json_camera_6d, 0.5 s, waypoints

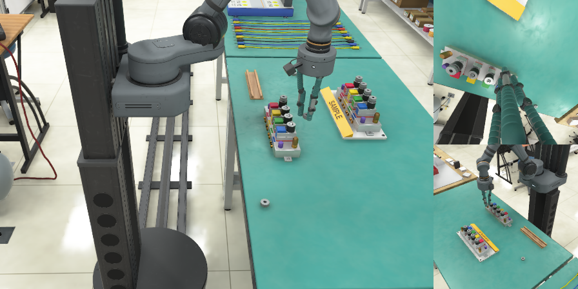R 263 -93 1254, -2 81 59, 95 19 -24, 21. Base. Camera 759, 3 -81 -58
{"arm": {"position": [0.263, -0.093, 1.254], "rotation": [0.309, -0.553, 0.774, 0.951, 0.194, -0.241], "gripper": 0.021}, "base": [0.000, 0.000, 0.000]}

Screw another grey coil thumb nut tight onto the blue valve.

{"arm": {"position": [0.225, -0.103, 1.230], "rotation": [-0.408, -0.541, 0.735, 0.913, -0.218, 0.345], "gripper": 0.016}, "base": [0.000, 0.000, 0.000]}
